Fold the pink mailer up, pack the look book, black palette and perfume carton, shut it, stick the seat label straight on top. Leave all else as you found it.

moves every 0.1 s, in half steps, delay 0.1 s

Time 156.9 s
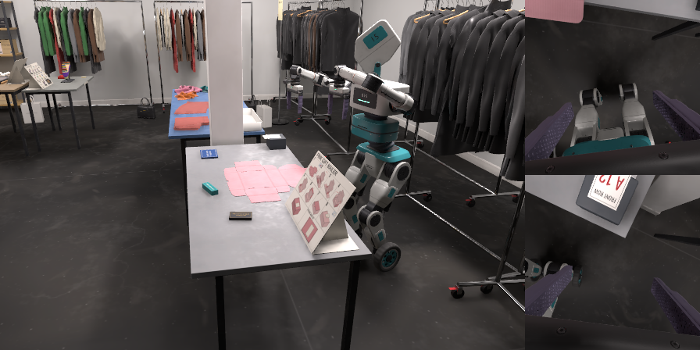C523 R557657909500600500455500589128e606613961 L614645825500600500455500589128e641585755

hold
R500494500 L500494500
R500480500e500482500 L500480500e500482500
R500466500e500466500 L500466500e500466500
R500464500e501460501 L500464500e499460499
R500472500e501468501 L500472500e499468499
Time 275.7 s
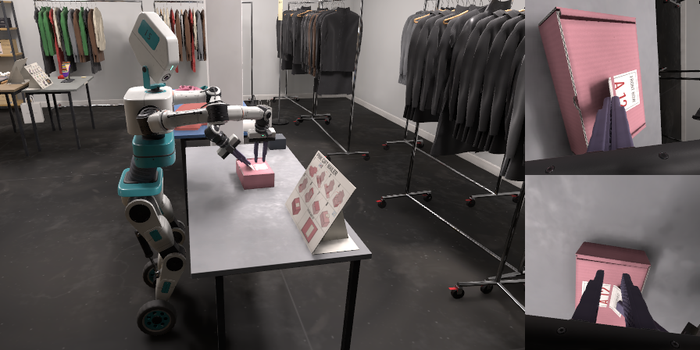C523 R499674713494597524403500478028e457596639 L485689737569571516569430515000e435609795

hold
L497506500497500503524
hold
L497504500
L500498500
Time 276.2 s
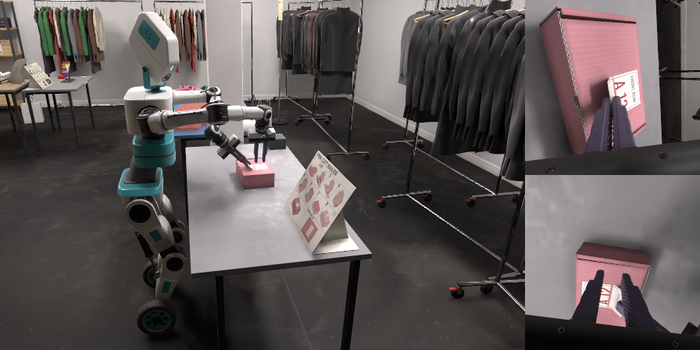C523 R499675713494597524403500478028e457596639 L485689737568572516570430516023e435610795

hold
hold
L500498500
hold
hold
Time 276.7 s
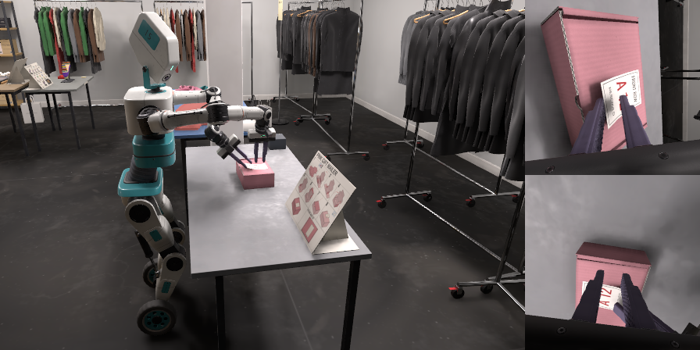C523 R499675713494597524403500478028e457596639 L485689737568572515570431516024e435609795

L497498500
L493498499
L486496495
L477492496e501488493
L459478507e497480503
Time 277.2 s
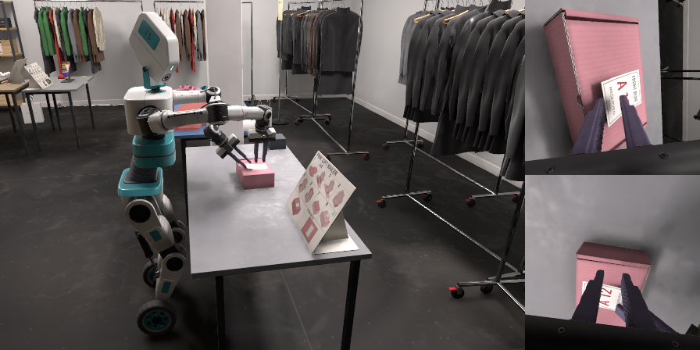C523 R499675713494597524403500478028e457596639 L483688737568572515570431516024e435608795

L447464517500500500540
L460444515
L479428508
L492432503
L499450501
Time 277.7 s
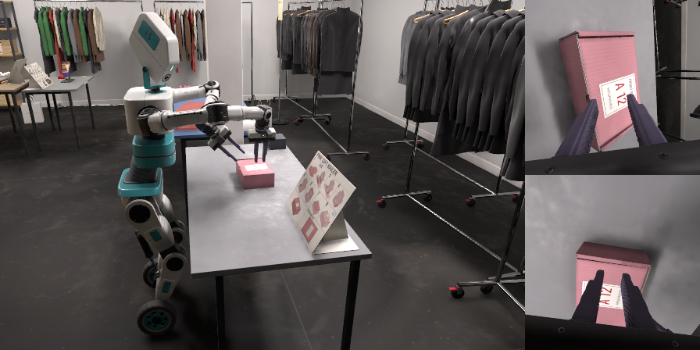C523 R499675713494597524403500478028e457596639 L473674739568572515570431516064e432599800

L500474500
L501492501
hold
hold
L500500500
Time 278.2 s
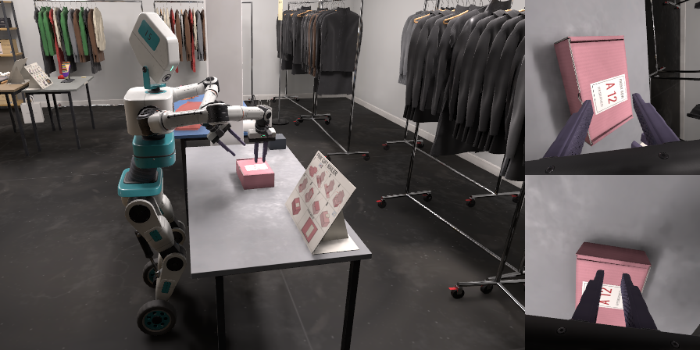C523 R499675713494597524403500478028e457596639 L473669740568572515570431516064e432597801

hold
R497506516496500499500
R489514546487500497500
R483524576480500496500
R479532596476500494500e506496631
R479550593476500494500
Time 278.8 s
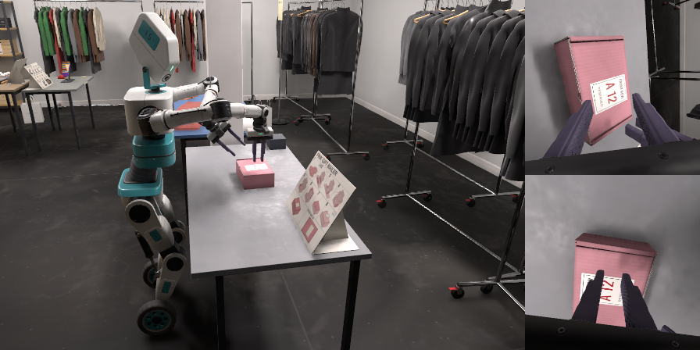C523 R496680728497599510403499477028e459596659 L473669740568572515570431516064e432597801

R480572576480500493500
R487572548488500495500
R497550519
R500528503
R500520500
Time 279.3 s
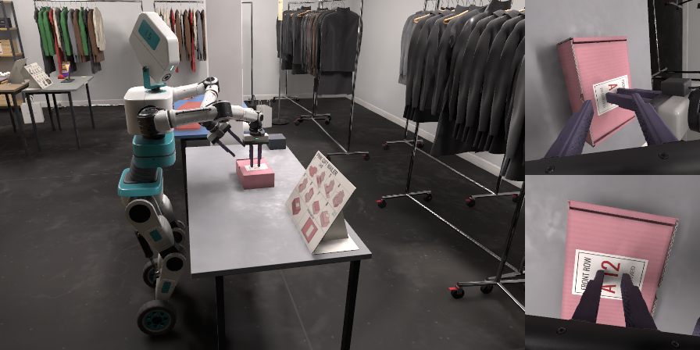C523 R493692739498600500403498477028e458604677 L473671740566573515571432516062e432597801

hold
hold
R500498497
R501468493
R498442472504500496536
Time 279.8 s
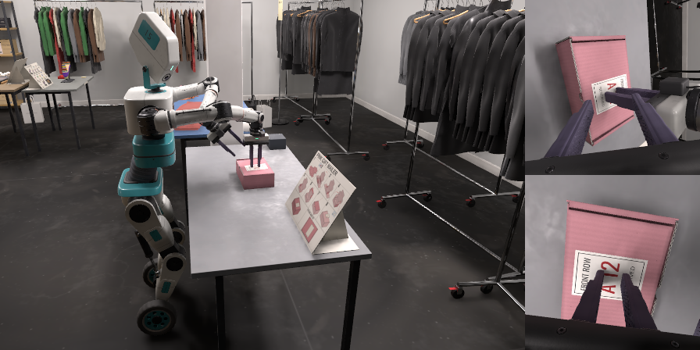C523 R493690738497600500403497478028e458602676 L473669739568572515570431516064e432596801

R495428442511500496500
R495428418516502500500
R493434408519502503500
R493440408519500506500
R492446413517498507500e473480383
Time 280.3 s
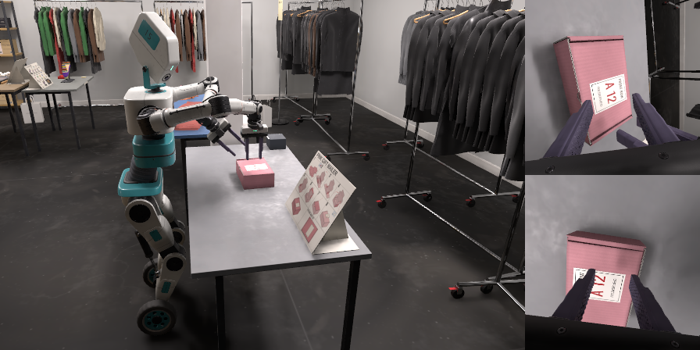C523 R491672718497599514402501478064e457591644 L473669740568572515570431516064e432597801

R491454423514498505500
R493462438510500504500
R496476459507500504500
R499490483
hold
